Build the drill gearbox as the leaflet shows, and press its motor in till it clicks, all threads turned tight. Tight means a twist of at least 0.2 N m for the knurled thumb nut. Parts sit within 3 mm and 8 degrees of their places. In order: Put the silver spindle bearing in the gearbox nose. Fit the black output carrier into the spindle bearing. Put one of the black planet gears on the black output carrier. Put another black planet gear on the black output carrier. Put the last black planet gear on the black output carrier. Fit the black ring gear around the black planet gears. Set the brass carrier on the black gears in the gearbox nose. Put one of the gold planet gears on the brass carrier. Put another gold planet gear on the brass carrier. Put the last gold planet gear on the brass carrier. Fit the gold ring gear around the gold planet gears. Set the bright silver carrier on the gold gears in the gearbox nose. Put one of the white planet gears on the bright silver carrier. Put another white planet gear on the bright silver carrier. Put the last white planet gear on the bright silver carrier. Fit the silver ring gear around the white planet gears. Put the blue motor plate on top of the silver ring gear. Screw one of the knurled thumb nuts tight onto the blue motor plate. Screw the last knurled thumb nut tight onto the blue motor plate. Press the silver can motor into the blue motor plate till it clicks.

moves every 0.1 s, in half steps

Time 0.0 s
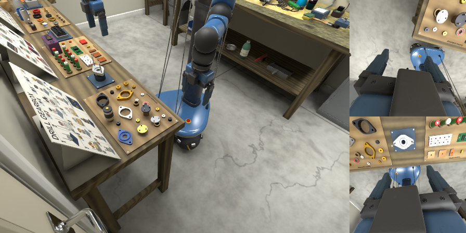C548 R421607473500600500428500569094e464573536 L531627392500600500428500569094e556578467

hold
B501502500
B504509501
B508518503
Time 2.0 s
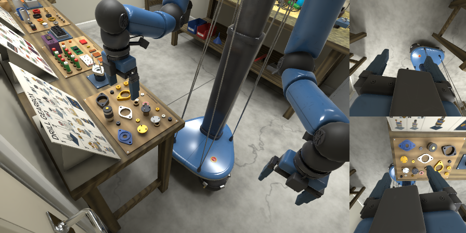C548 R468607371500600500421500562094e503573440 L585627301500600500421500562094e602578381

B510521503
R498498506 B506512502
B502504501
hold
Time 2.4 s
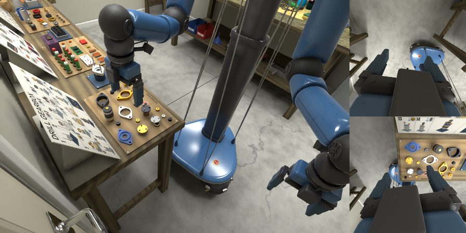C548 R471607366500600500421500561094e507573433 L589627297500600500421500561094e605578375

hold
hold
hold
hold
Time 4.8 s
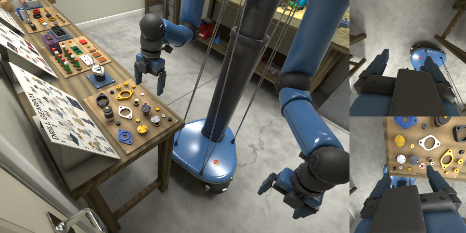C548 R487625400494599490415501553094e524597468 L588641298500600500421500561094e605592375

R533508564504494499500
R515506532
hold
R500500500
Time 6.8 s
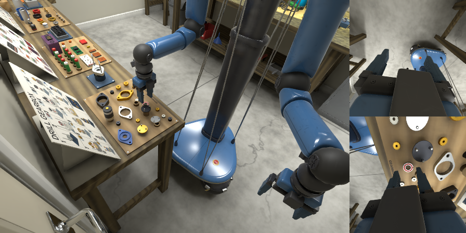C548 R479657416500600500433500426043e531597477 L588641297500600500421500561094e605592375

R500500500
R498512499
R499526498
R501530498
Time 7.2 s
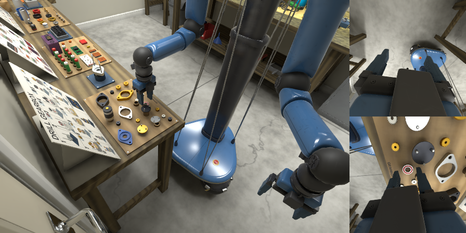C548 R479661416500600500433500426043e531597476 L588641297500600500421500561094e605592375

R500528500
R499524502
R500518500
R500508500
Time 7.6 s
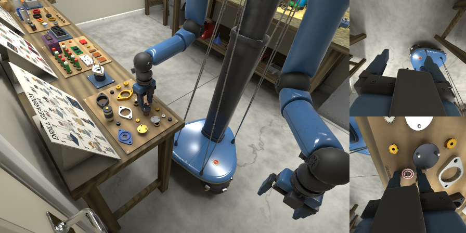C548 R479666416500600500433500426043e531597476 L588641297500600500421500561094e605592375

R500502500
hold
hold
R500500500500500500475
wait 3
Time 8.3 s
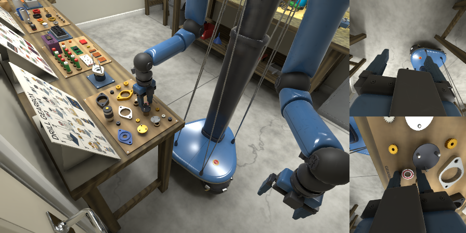C548 R478666416500600500433500426035e531597476 L588641297500600500421500561094e605592375

hold
hold
R499486502
R497466503
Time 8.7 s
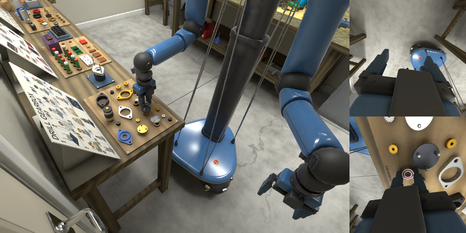C548 R478665416500600500433500426030e531597476 L588641297500600500421500561094e605592375

R478448516
R449438537
R425438552500498500500
R412444561
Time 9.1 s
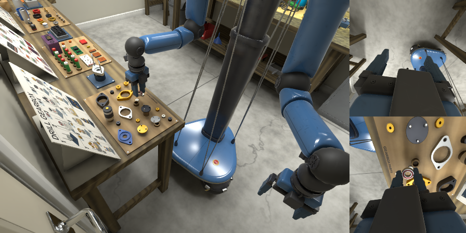C548 R468652423500600499433500426030e530597474 L588641297500600500421500561094e605592375

R407448564
R407450565502498501500
R407450565
R409450566
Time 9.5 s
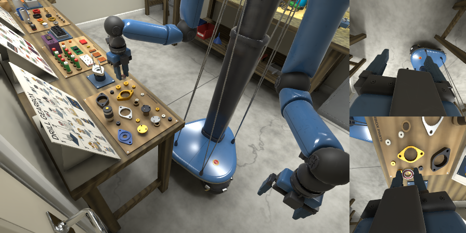C548 R448641438501600499434500425030e520597468 L588641297500600500421500561094e605592375

R406452567502498501500
R404454567
R404464567
R402480568502498501500
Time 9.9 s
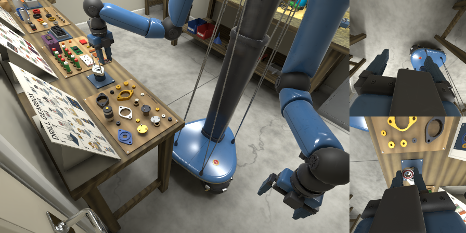C548 R427631452501600500435500424030e503594466 L588641297500600500421500561094e605592375

R417506558
R446538540
R473556521
R489556507
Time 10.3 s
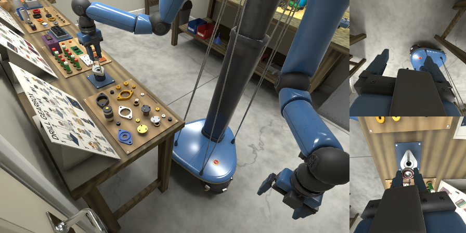C548 R414636462501600500435501424030e492591468 L588641297500600500421500561094e605592375

R498540499
R502518499499500502500
hold
hold
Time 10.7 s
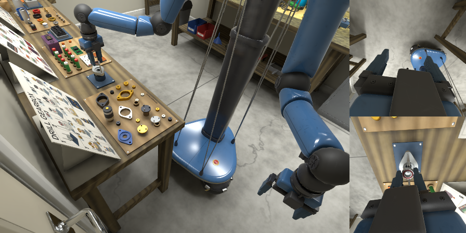C548 R414643462500600500435500424030e493591468 L588641297500600500421500561094e605592375

hold
R496514499
R494528498
R496530499
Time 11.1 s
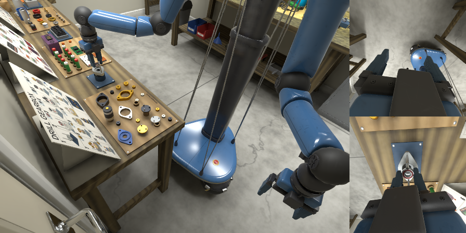C548 R413646462500600500435500424030e493591468 L588641297500600500421500561094e605592375

R500524500
R502518501
R502514501
R500510500
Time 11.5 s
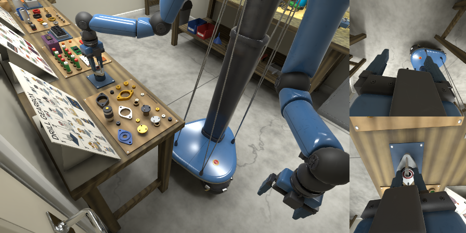C548 R413651462500600500435500424030e493591468 L588641297500600500421500561094e605592375

hold
R500504500
hold
hold
R498500499
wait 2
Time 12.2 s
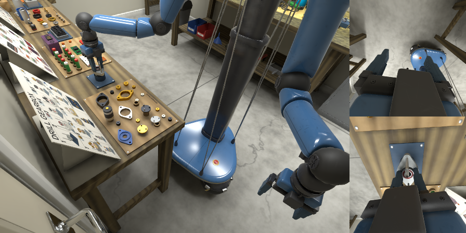C548 R413651462500600500435500424030e493591468 L588641297500600500421500561094e605592375

hold
R500500500
hold
hold
hold
R500500500500500500510
R500500500500500500509
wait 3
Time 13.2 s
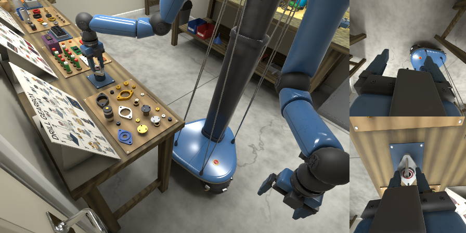C548 R413651462500600500435500424040e493591468 L588641297500600500421500561094e605592375

hold
R500498500
R500490500
R500484500
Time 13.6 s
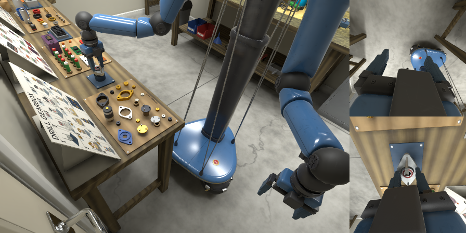C548 R413650462500600500435500424039e493591468 L588641297500600500421500561094e605592375

R500490500
hold
R500498500
hold
R500500500500500500478
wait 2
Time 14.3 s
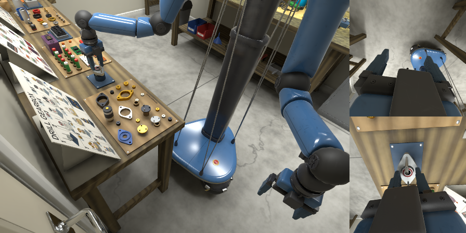C548 R413649462500600500435500424039e493591468 L588641297500600500421500561094e605592375

hold
hold
hold
hold
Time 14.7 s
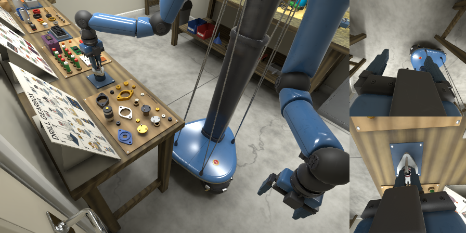C548 R413649462500600500435500424017e493591468 L588641297500600500421500561094e605592375

R500504500
R500510500
R502510501
R502512501
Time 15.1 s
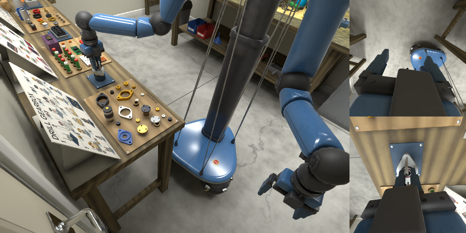C548 R413650462500600500435500424017e493591468 L588641297500600500421500561094e605592375

R502518501
R502522501
R502528501
R502532501
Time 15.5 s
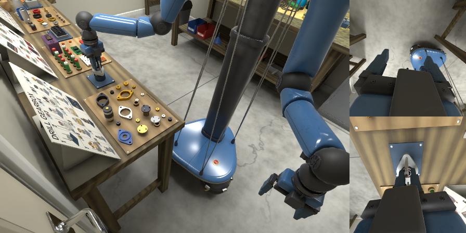C548 R413650462499600500435499424017e492591468 L589641297499600500421500561094e605592375

R502536501
R502542501
R502540501
R502546501
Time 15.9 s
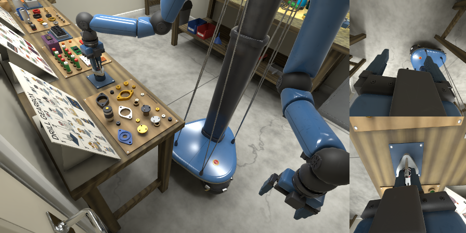C548 R413651462499600500435500424017e492591468 L589641297499600500421499561094e605592375

R492506500
hold
R492508500499500502500
hold
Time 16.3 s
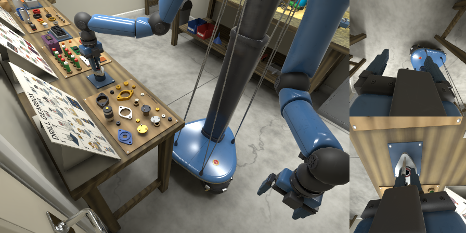C548 R412651461500600500435500424017e492591468 L588641297500600500421500561094e605592375

L502500501
hold
R501506502500500500538
R502492501
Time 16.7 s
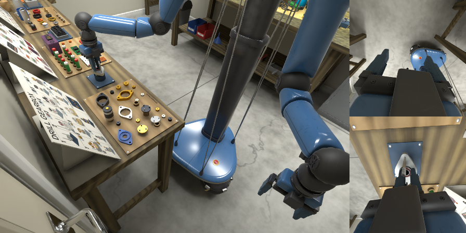C548 R412651461499600500435500424017e492591468 L588641297500600500421500561094e605592375

R502468501
R503432497500500500500
R511404491
R531412474
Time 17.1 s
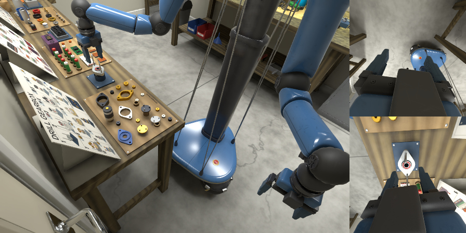C548 R414635460499600500435499424055e492591468 L588641298500600500421500561094e605592375

R554442454
R572474436
R586498426501502498500
R591512423
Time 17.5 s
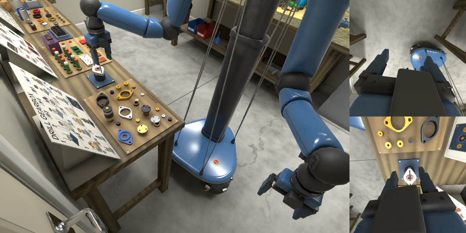C548 R428630448499600501435500424055e503594465 L588641297500600500421500561094e605592375

R591518423
R591518423498502499500
R591520423
R591520423
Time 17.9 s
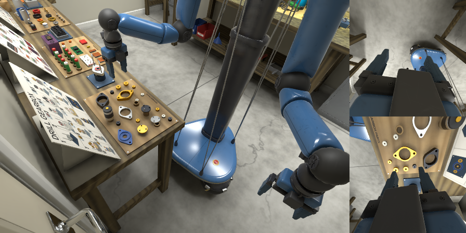C548 R450635428499600501434500425055e517597466 L588641297500600500421500561094e605592375

R589520421499502498500
R589520421
R591520423
R586526426
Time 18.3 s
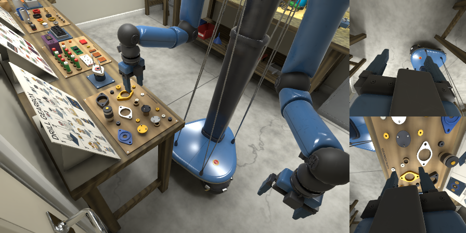C548 R467638413500600501433500426055e523597468 L588641297500600500421500561094e605592375

R580532430
R560538449499502498500
R534540473
R514530488
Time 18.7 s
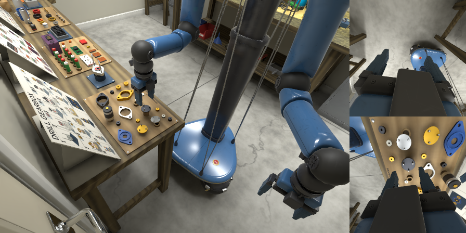C548 R481647402500600500432501426055e524597468 L588641297500600500421500561094e605592375

hold
hold
hold
R499514498
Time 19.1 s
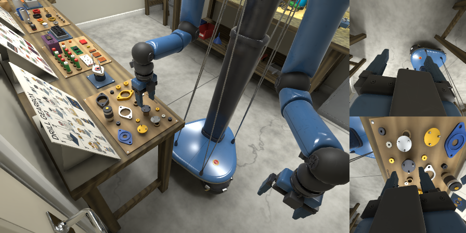C548 R481648402501600500432500426055e524597468 L588641297500600500421500561094e605592375

R499530498
R499536498
R498536499
R500530500499500502500
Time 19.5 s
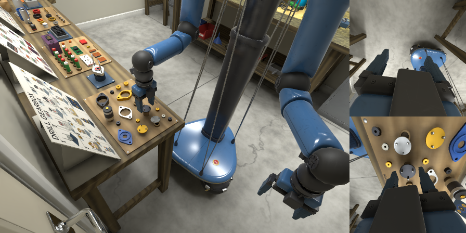C548 R480656401501600500432500426055e524597468 L588641297500600500421500561094e605592375

R502520501
R502510501
hold
hold
R499500502500500500476
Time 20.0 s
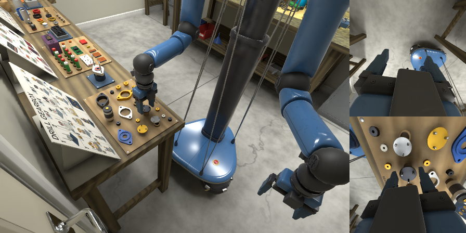C548 R481658401500600500432500426055e524597468 L588641297500600500421500561094e605592375

hold
hold
hold
hold
hold
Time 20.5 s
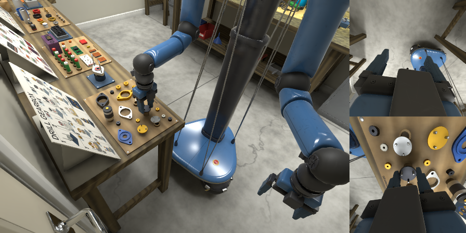C548 R481658401500600500432500426042e525597468 L588641297500600500421500561094e605592375

R500494500
R500476500
R500454500
R498426501
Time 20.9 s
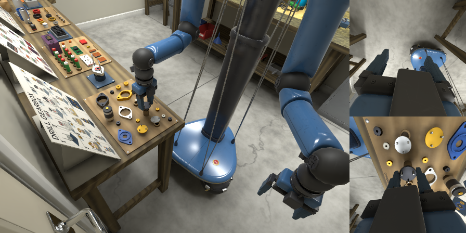C548 R481651402500600500432500426042e525597469 L588641297500600500421500561094e605592375

R492410506
R468422530
R439444555
R423462568
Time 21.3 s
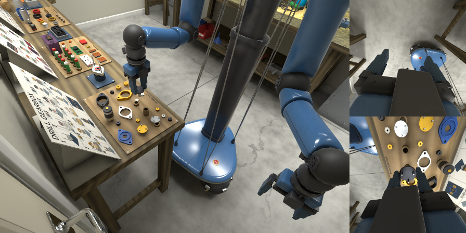C548 R471635410500600499432500426042e523597467 L588641297500600500421500561094e605592375

R414470576
R411474579499500502500
R411476579499500504500
R409478579500500508500
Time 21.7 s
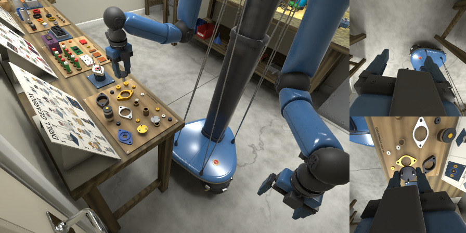C548 R454630425500600498432498426042e519597466 L588641297500600500421500561094e605592375

R408476581500500508500
R408476581500500508500
R408478581502500507500
R410480581
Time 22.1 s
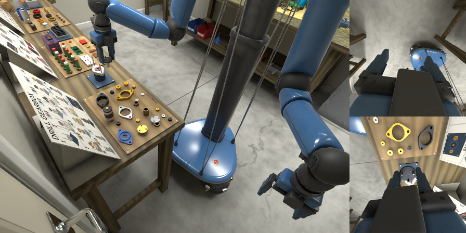C548 R432625445494600498433495426042e509596465 L588641297500600500421500561094e605592375

R411484579
R416494577503500497500
R426508569504500493500
R453540544502500492500
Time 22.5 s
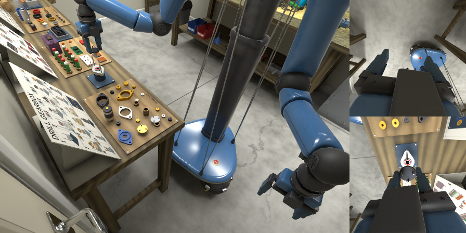C548 R416624459497600499433498426042e493591467 L588641297500600500421500561094e605592375

R477566520502500494500
R494566506
R500550500
R502528499
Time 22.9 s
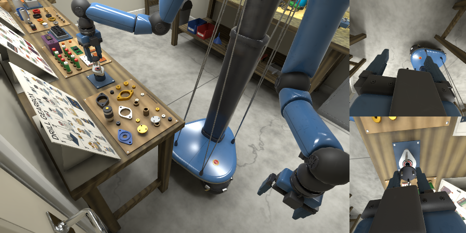C548 R413638462500600500433500426042e492591468 L588641297500600500421500561094e605592375

hold
hold
hold
R499510502
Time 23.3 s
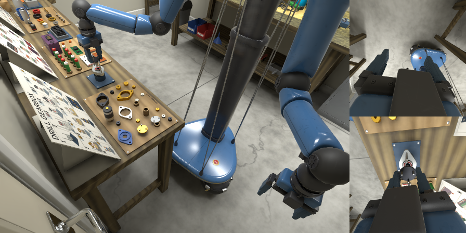C548 R413639462500600500433500426042e492591468 L588641297500600500421500561094e605592375

R499520502
R499520502
R500518500
R500522500
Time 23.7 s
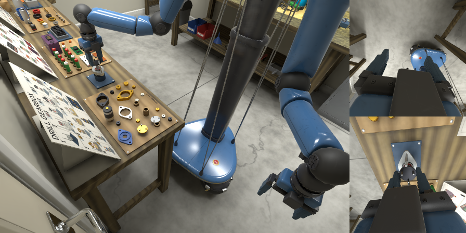C548 R413643462500600500433500426042e493591468 L588641297500600500421500561094e605592375

R500528500
R500528500
R500526500
R500520500
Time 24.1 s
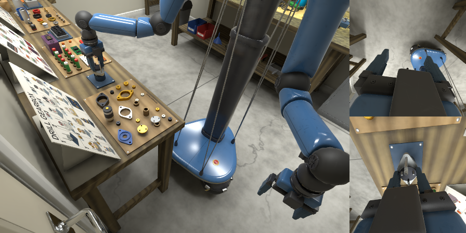C548 R413650462500600500433500426042e493591468 L588641297500600500421500561094e605592375

R500514500
hold
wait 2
R498500499
hold
